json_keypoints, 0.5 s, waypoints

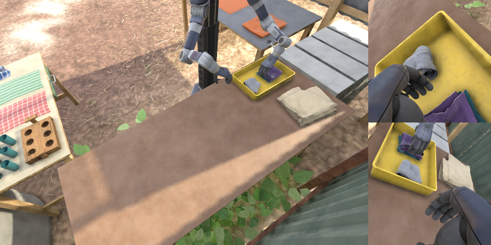R 484 -315 1032, 0 0 -100, 33 94 0, 47, tips 15 16 124, 21 78 126, 3 78 126, -13 79 122, -28 80 110. L 476 113 874, 0 7 -100, -3 100 7, 56, tips 14 -11 124, 21 -82 125, 4 -82 125, -13 -83 122, -28 -85 110. Base. Camera 1167 -921 1959, -50 21 -84, 52 85 -9
{"right": {"points": [483.5, -315.1, 1152.4, 472.7, -346.4, 1032.3, 494.9, -283.2, 1032.6], "thumb": [14.5, 15.7, 124.2], "index": [20.9, 77.6, 125.8], "middle": [3.5, 77.8, 125.5], "ring": [-12.6, 78.8, 121.5], "little": [-27.8, 80.4, 109.6]}, "left": {"points": [476.2, 104.1, 993.4, 474.4, 150.9, 876.5, 477.1, 74.9, 870.9], "thumb": [14.5, -11.1, 124.3], "index": [21.1, -82.1, 125.3], "middle": [4.1, -82.4, 125.1], "ring": [-12.6, -82.5, 121.6], "little": [-27.8, -85.2, 109.5]}, "base": [0.0, 0.0, 0.000]}

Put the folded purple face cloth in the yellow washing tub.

{"right": {"points": [483.5, -315.1, 1152.5, 472.8, -346.3, 1032.3, 494.9, -283.2, 1032.6], "thumb": [14.7, 15.7, 124.2], "index": [20.9, 76.9, 125.8], "middle": [3.5, 77.9, 125.5], "little": [-27.7, 79.8, 109.5]}, "left": {"points": [476.4, 101.9, 1045.2, 474.5, 148.6, 928.3, 477.2, 72.8, 922.7], "thumb": [14.6, -10.8, 124.3], "index": [21.1, -82.3, 125.3], "middle": [4.2, -82.5, 125.1], "ring": [-12.5, -82.7, 121.7], "little": [-27.7, -85.2, 109.6]}, "base": [0.0, -0.1, 0.000]}
